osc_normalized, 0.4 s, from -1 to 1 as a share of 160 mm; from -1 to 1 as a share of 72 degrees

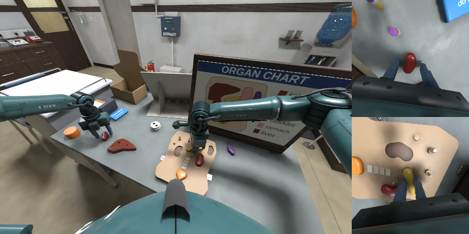R 415 -84 33, 1 0 -100, 100 4 1, 20. L 501 368 25, 1 0 -100, 34 -94 0, 54. Base. Head 0 42. Camera 113 0 493, 74 0 -67, 0 -100 0

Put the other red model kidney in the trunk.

[0.000, 0.000, -0.011, 0.000, 0.000, 0.000, 0.70, 0.000, 0.000, -0.015, 0.000, 0.000, 0.000, 0.50, 0.000, 0.000, 0.000, 0.000, 0.000]
